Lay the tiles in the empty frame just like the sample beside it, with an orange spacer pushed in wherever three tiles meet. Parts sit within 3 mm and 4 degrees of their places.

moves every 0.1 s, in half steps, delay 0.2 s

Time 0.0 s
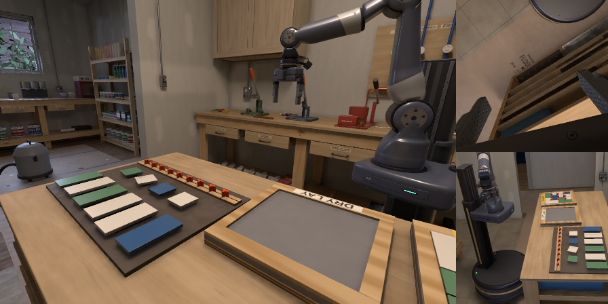C516 R557514483500600500554500416110e631431450

hold
B500498501
B502493502
B504486504
B505479506
B507472509
B509465510
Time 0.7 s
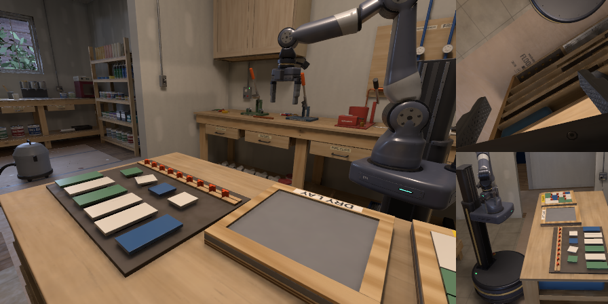C516 R554514485500600500555500416110e629431452

B511459512
B512454514
B513450516
B514445517
B516440518
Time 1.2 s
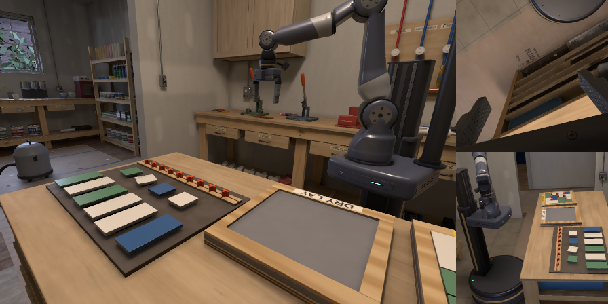C516 R536514495500600500558500419110e613431464

B517437519
B517436520
B517433520
B518432520
B518432521
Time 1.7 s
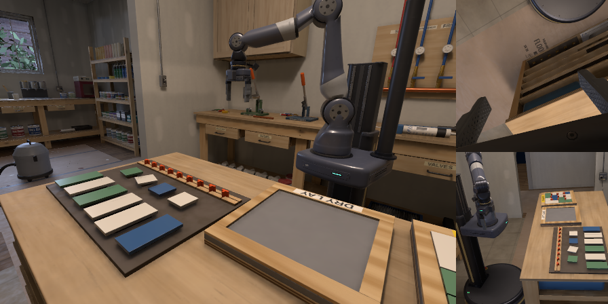C516 R506514509500600500564500423110e587431483

B518432521
B518433521
B518434520
B517436519
R500500500 B516440518
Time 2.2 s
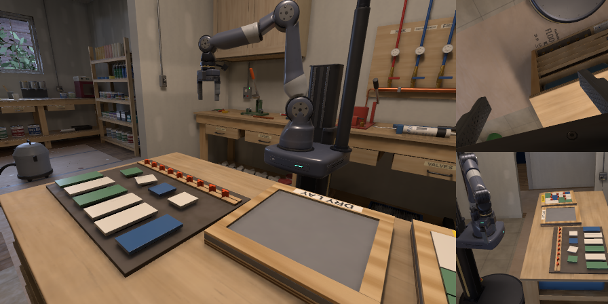C516 R473514521500600500570500429110e555431503

B515444517
B513448516
B512453515
B511458513
B509465510
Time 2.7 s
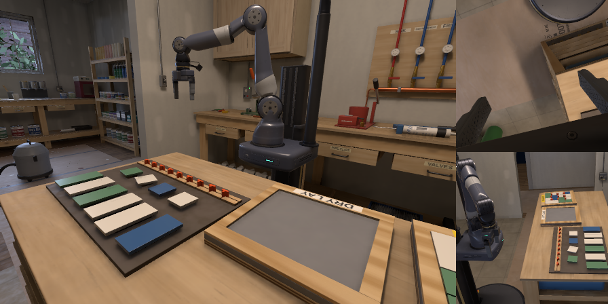C516 R444514530500600500575500433110e526431517

B508470509
B506477507
B504484505
B502491503
hold
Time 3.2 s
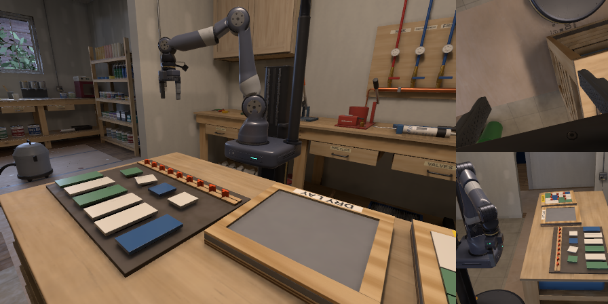C516 R428514534500600500577500436110e509431525

hold
hold
hold
hold
R496504479
R490510454499500501500
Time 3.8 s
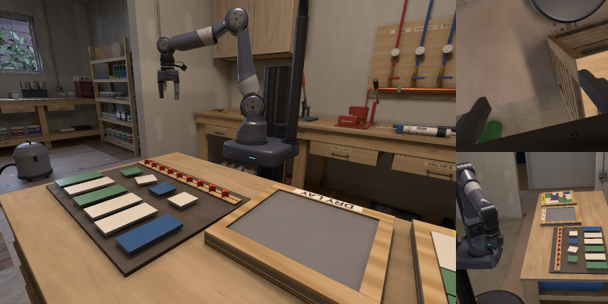C516 R427514534500600500577500436110e507431526

R484518425497500503500
R480524403497500503460
R475528386496500504460
R471528379496500504460
R472528378494500503463
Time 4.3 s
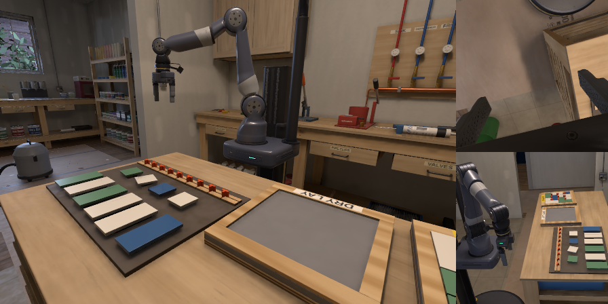C516 R424518519499600498577500436107e504432522

R473528379493500504500
R473528376494500506500
R472528375494500506500
R472528378493500504500
R472530378493500504500
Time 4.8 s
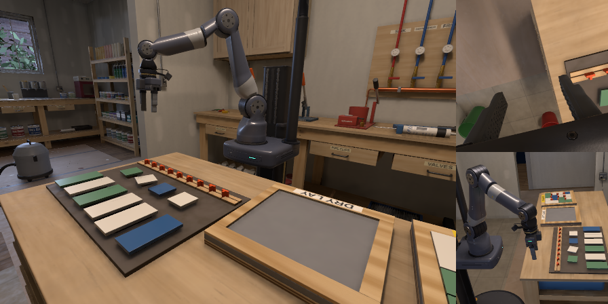C516 R416526485495600494577500436062e494436512

R472530380494500506500
R473532379494500506500
R473538382494500506500
R473544385494500506500
R473552390493500504500
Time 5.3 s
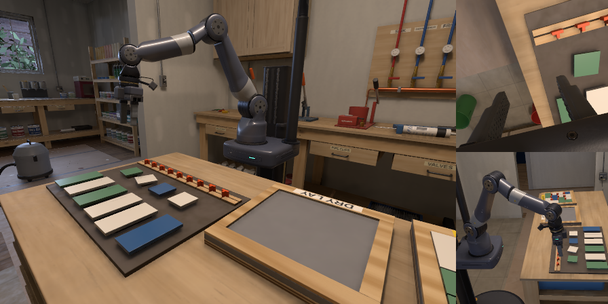C516 R408534451491599490577500436061e482446496

R473560390493498504500
R477562400494498506500
R481558416496500504500
R485546437
R490532460
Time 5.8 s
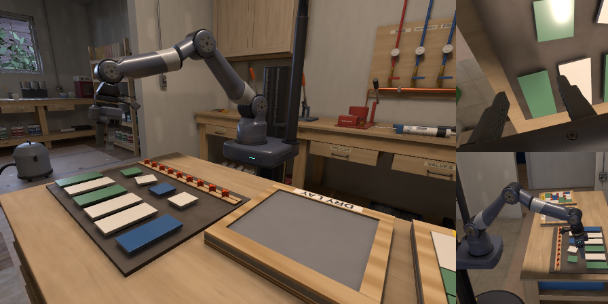C516 R402550421488598485577500437061e472464479

R495514483
hold
hold
hold
hold
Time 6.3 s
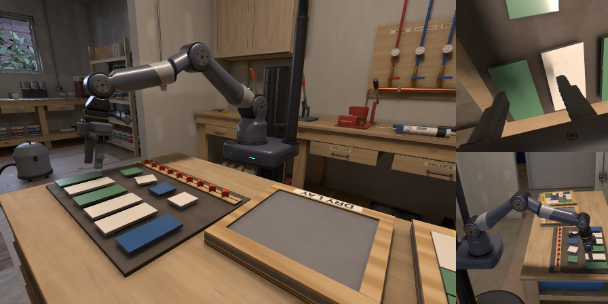C516 R399557410487598484577500437061e468474472

hold
hold
R500496503
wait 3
R484506507500502500500
R469516511
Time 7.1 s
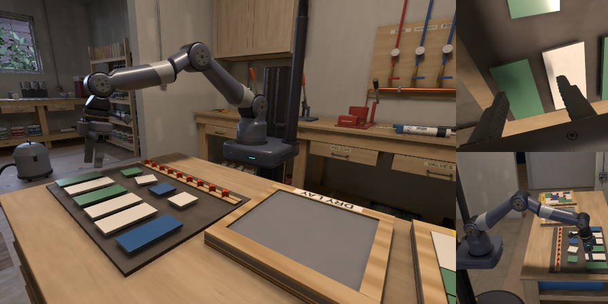C516 R399557411487598484577500437061e468474472

R469528511500504500500
R479536507
R486532502
R493526501
R499516499
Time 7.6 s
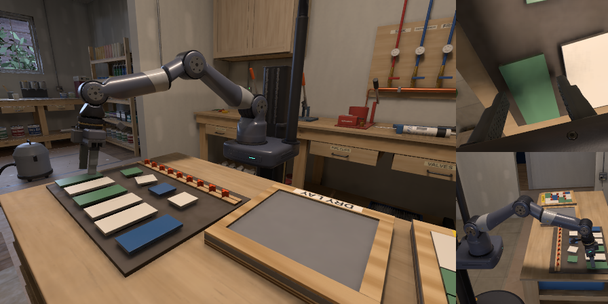C516 R392564412487598485576500435061e464481472

R500508500
hold
R501500501
R501500501497500500460
R501498501497500500460
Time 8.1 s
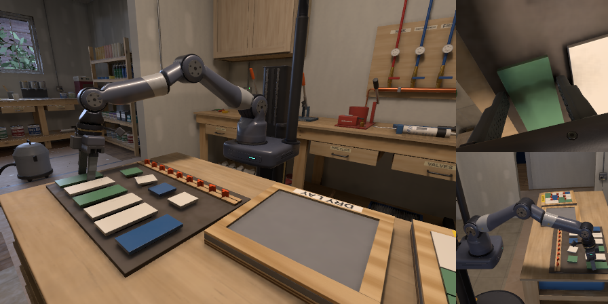C516 R392567412487598485576500435061e463484471

R501496501500500500460
R501498501500500500490
R500498500500500500490
R500498503500500500490
R501498501
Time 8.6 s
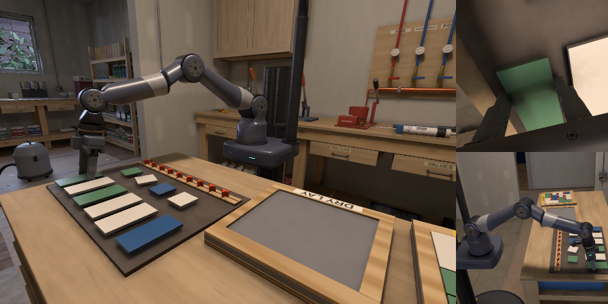C516 R392568412487598484576499435055e463483471

hold
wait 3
R501488501
R501476501
R506456500
R516438496
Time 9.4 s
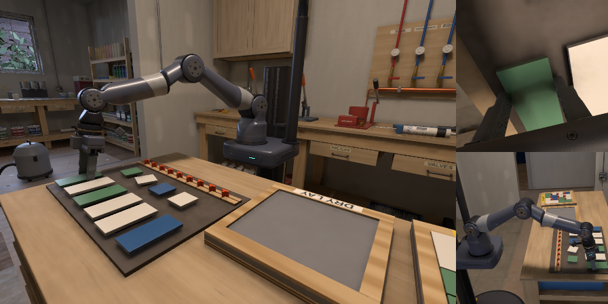C516 R392567412487598484576499435054e463483471

R543424487500498500500
R573424478500494500500
R597444469500488500500
R613468462500482500500
R617488461500474500500
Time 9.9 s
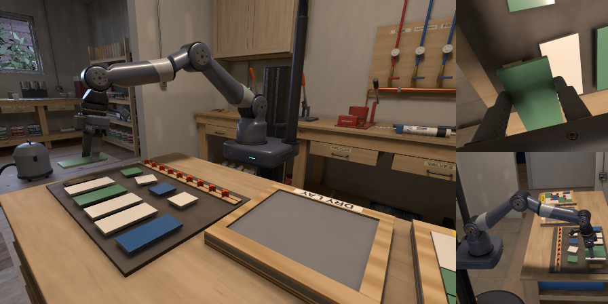C516 R401551409487598484577499436054e470472472

R618496462500468500500
R623498461500464500500
R620498461500462500500
R620498461500460500500
R620498463500460497500
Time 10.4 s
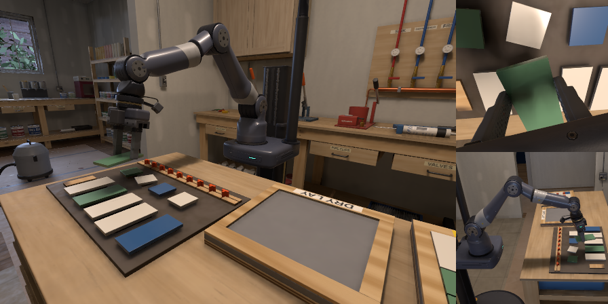C516 R433547398491598481591500458054e487458470

R620498461500460497500
R618498462500462500500
R618496462500462500500
R620496463499462499500
R617498463499462499500
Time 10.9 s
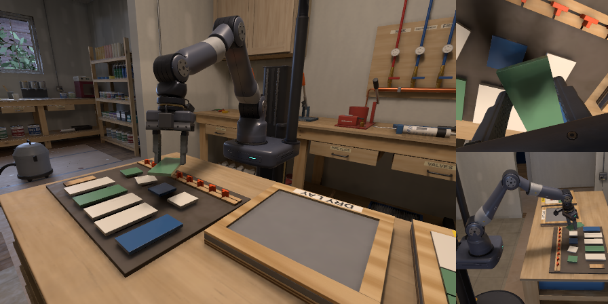C516 R466547386499598480600500495054e501454467

R621498462500460500500
R617498463500460500500
R617498463499462499500
R617496463499462499500
R620498463499462499500
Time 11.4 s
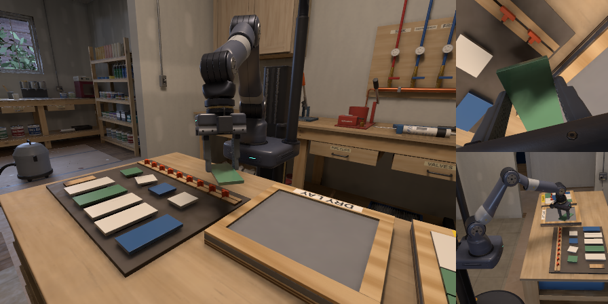C516 R499547375506598481595500533054e514454461

R620500463499460499500
R615504465500462500500
R617508463500466500500
R617514463499470499500
R607520467499478499500
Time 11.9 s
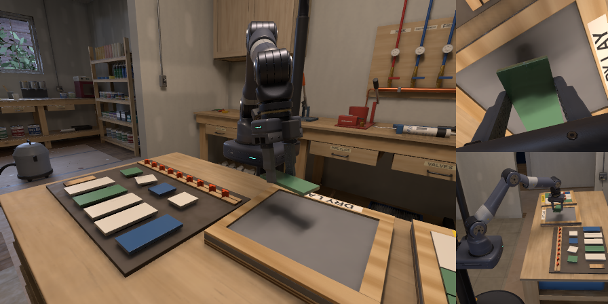C516 R532548364513598485576500565054e527462453

R594524471499484499500
R568520479499490499500
R546514487
R521504493
hold
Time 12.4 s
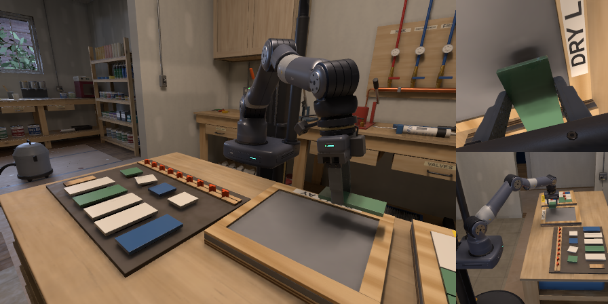C516 R560554355516598488562500578054e539475444

hold
hold
R494498503
R490498501
hold
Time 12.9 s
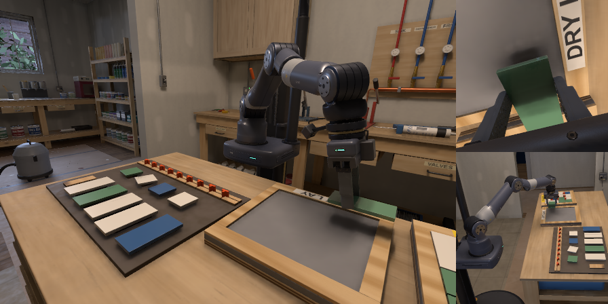C516 R562555354517598487562500578054e541477444

hold
hold
R498504521
R496512540
R498520541
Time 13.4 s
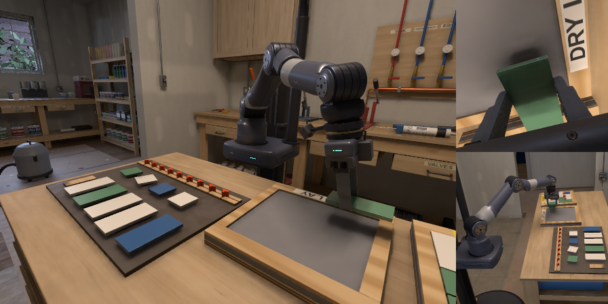C516 R561555354517598487562500578054e540478443

R498532532
R500530517
R498522507
R500514503
R500508503
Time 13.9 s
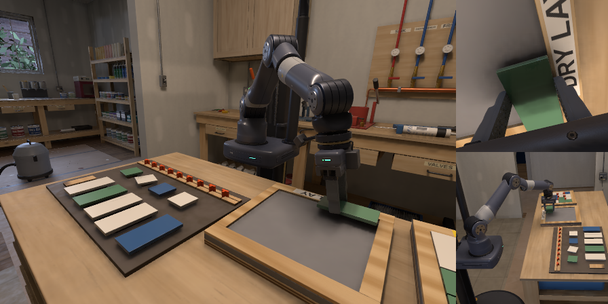C516 R561562362517598487562500578054e540471447

R501504501
R503502503
hold
hold
hold
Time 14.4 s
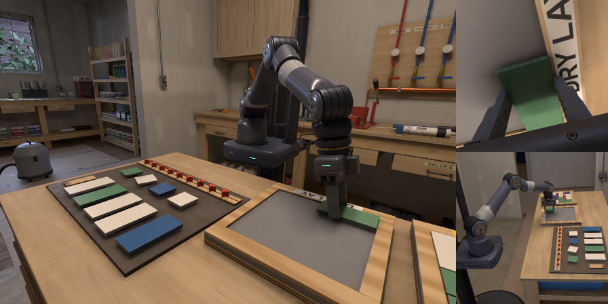C516 R561565362517598487562500578054e540472446

R500498503500500500510
R500498503500500500507
hold
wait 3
R499488501
R497476503
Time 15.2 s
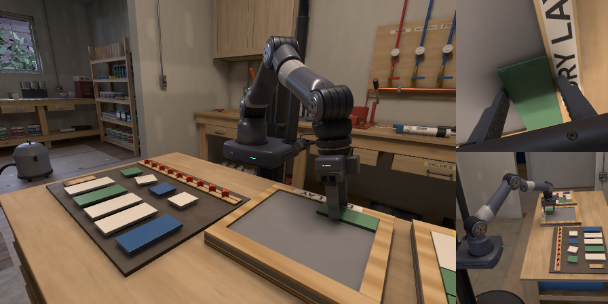C516 R561565362517598487562500578061e540472446

R486456505500502500500
R469440511500504500500
R431444524500516500500
R397456534500530500500
R379474541500546500500
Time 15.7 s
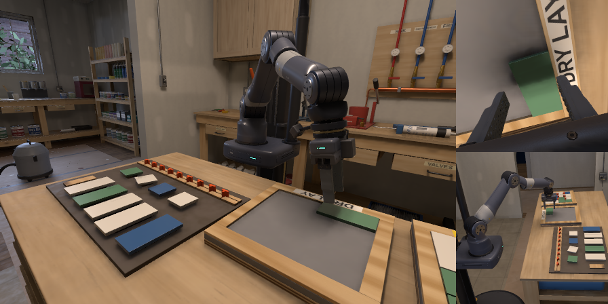C516 R556554363516598487564500576061e538468449

R373490541500558500500
R370496541500562500500
R372498542501564501500
R372498542501566501500
R372498542500564500500
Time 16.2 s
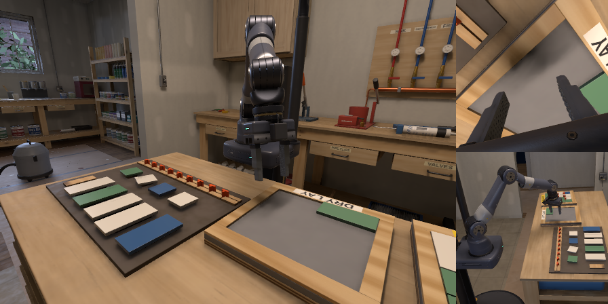C516 R522550374508598481593499536061e525455460

R369498542499564501500
R367500543500566503500
R373504543501566501500
R374508542500564500500
R382518541500556500500
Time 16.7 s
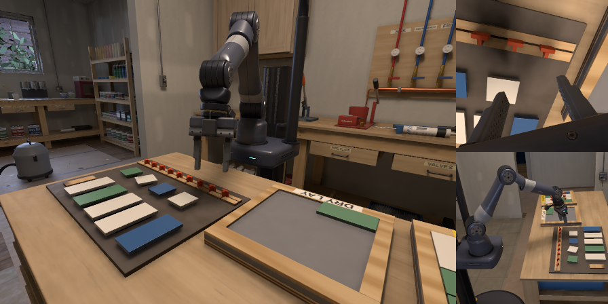C516 R486550385495598480597500474061e512450467

R393526538499548501500
R420528529500534503500
R453520517501516501500
R476512509
hold
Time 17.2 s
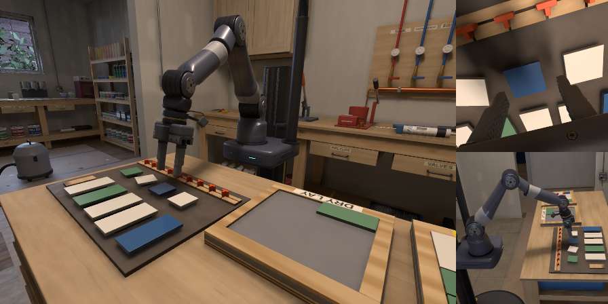C516 R458556394487598484576500435061e500453468

hold
hold
hold
R496508496
R493520490
R493528493
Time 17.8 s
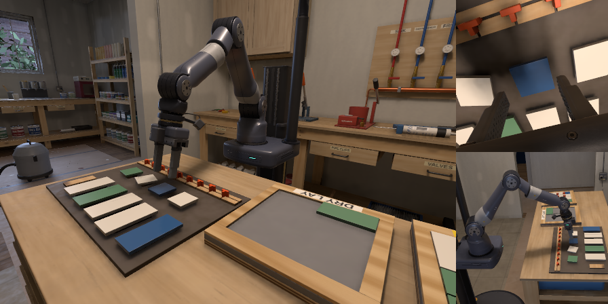C516 R456557395487598485576500435061e498455467

R496530496
R497528497
R499524499
R497516500
R499508501
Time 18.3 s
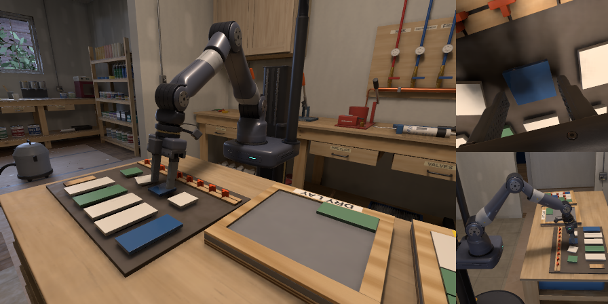C516 R455565393487598485576500435061e496459463

hold
hold
R500498503499500499460
R500498503499500499460
R500498503500500500460
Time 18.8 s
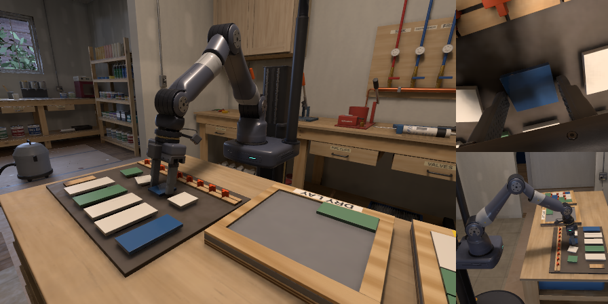C516 R454568392487598485576500435061e495461462

R501498501500500500490
R500498500500500500490
R500498503500500500490
R500498503
hold
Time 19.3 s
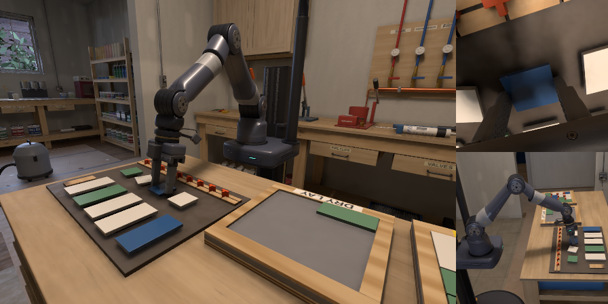C516 R454568392487598484576499435054e495461462

hold
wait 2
R501490501
R501478501
R503458500
R510440496
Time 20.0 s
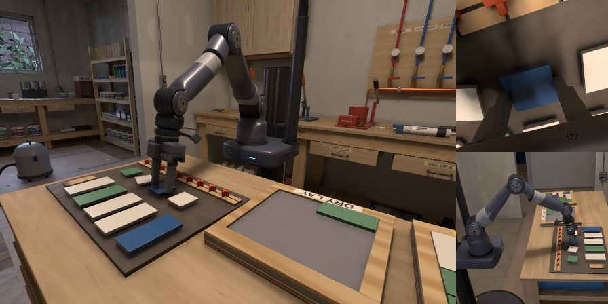C516 R454566392487598484576499435054e495461462

R534426481
R559424466
R580442451500498500500
R592468443
R599486439500498500500
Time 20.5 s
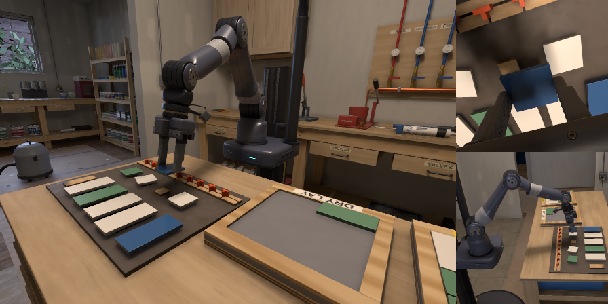C516 R464549386487598484576500435054e501455465

R601496437
R599504439500496500500
R598510440
R588516444
R576524452499498499500
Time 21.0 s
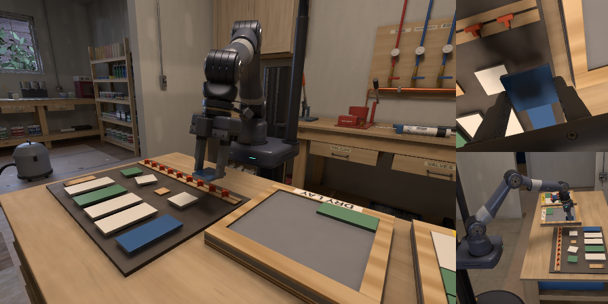C516 R491548369487598485577500437054e514459457

R555526467
R533522482
R514512492
hold
R500496503
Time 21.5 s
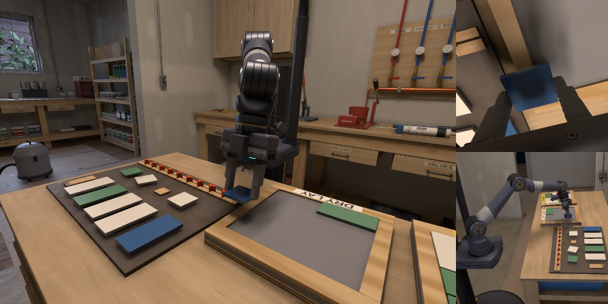C516 R507554359488598485578500437054e522469448

hold
hold
hold
B500504500
B501514500
B502528500
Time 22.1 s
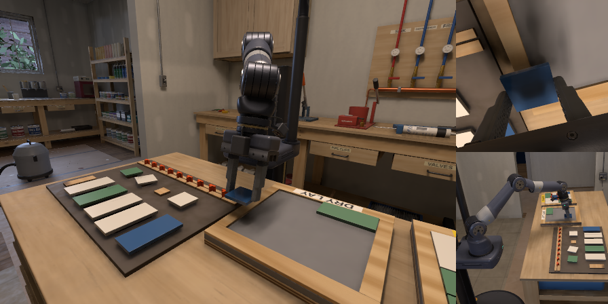C516 R507554358488598484578500437054e522469448

B503542500
B503551500
B503557501
B504557501
B504553500
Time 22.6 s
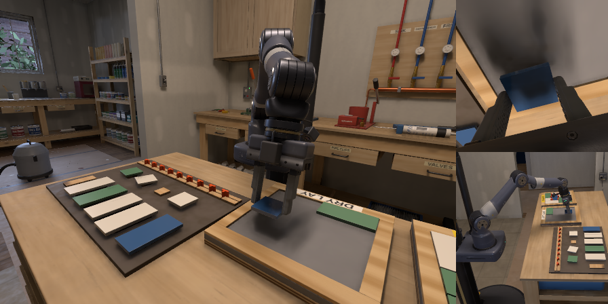C516 R522554344488598484578500438054e535469436

B503546500
B502535500
B501521500
hold
hold
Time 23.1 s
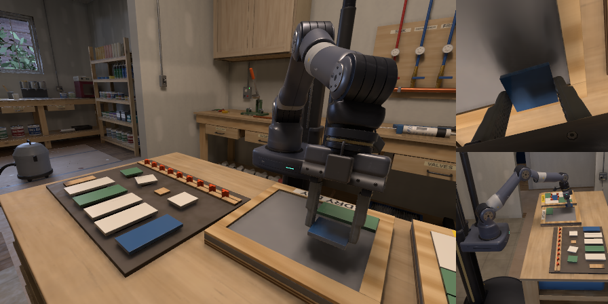C516 R541554327488598484578500438054e555469418

hold
hold
hold
hold
hold
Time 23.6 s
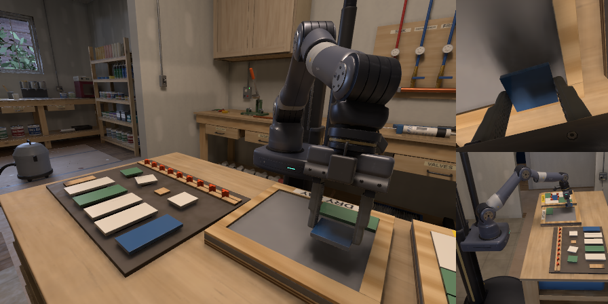C516 R541554327488598484578500438054e556469417

R503504486
R505514470
R505526470499500501500
R503532480
R503528492
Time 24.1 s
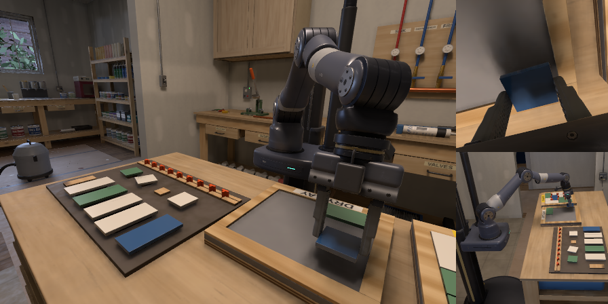C516 R542557323488598484578500438054e556474414

R501522499
R500514503
R500510503
R499504501
R500500500
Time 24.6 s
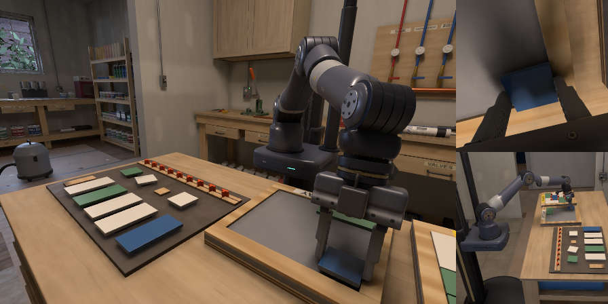C516 R543564321487598484578500438054e556479411

R500498500
hold
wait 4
R497496503
hold
hold
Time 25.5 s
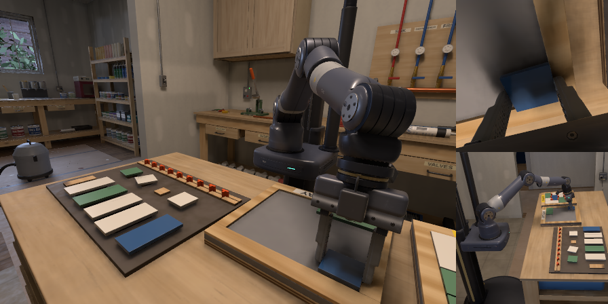C516 R543564320487598484578500438054e556480410

hold
R500498503500500500510
R500498503500500500507
hold
hold
hold
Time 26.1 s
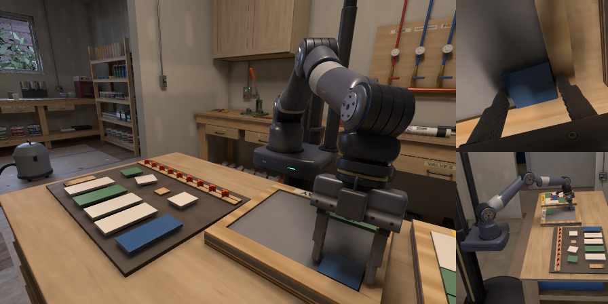C516 R542564320487598484578500438061e556480410

hold
R500488503
R498476504
R491454511
R477440522
R448440547501500499500
R422452569504500496500
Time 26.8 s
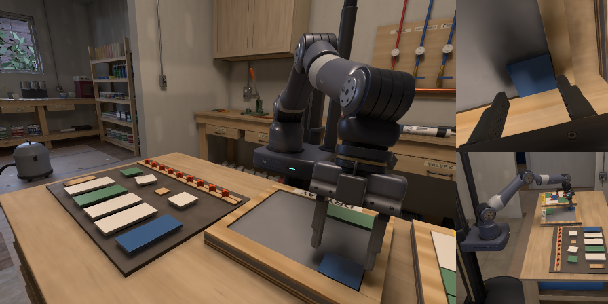C516 R541557321487598484578500438061e556477412

R406472581506502494500
R399488588507502493500
R399496591509502495500
R399498588509502495500
R400498587509502495500
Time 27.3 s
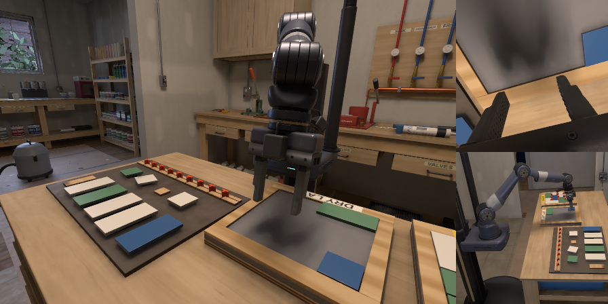C516 R518549341492599488578499437061e545462423

R399500588509502495500
R402504588506502494500
R402510588507502493500
R409518581509502495500
R419528571507502496500
